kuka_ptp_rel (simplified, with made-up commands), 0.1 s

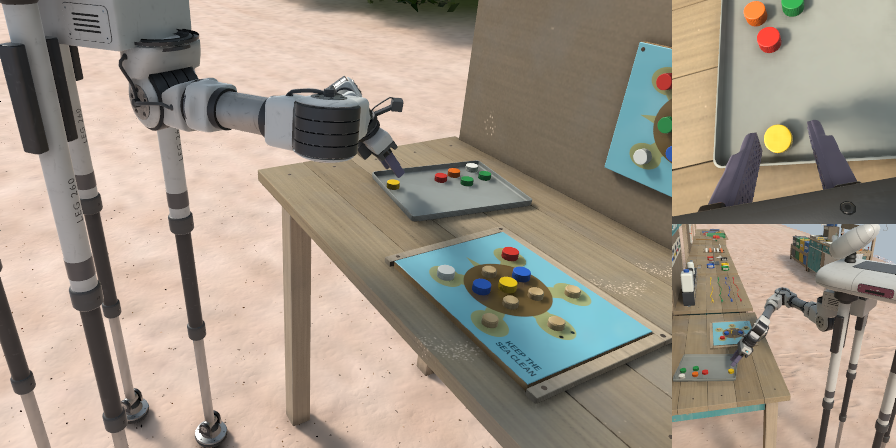R joints 21 95 -98 133 -128 68 75, 580 342 62, 42 44 -80, 72 -69 0, 42. Torso joints 643. Base. Camera 865 -818 570, -30 82 -49, 93 35 3

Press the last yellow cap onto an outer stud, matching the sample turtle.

PTP_REL {A1 -0.46, A2 -0.18, A3 -0.18, A4 -0.28, A5 -0.24, A6 0.12, A7 0.17}
